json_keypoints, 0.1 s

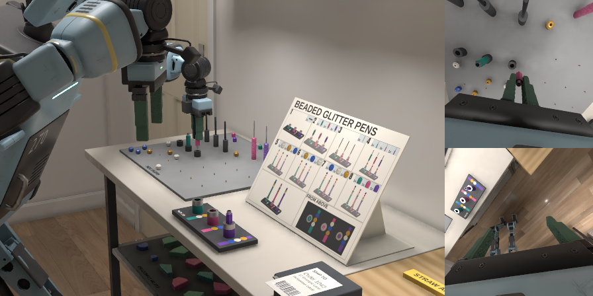R 424 -288 1134, 0 0 -100, 0 -100 0, 110. L 389 510 884, 1 0 -100, 59 -81 0, 13. Base. Camera 688 -1443 1454, -11 95 -30, 99 11 0
{"right": {"points": [423.3, -288.4, 1253.9, 423.6, -223.1, 1134.1, 423.7, -353.1, 1133.8]}, "left": {"points": [388.2, 510.1, 1003.8, 399.0, 496.9, 883.9, 379.4, 523.9, 883.8]}, "base": [0.0, 0.0, 0.000]}

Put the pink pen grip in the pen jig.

{"right": {"points": [424.1, -288.8, 1253.5, 424.4, -223.4, 1133.7, 424.5, -353.4, 1133.3]}, "left": {"points": [400.7, 456.8, 1007.4, 410.0, 445.3, 887.4, 392.7, 469.2, 887.4]}}
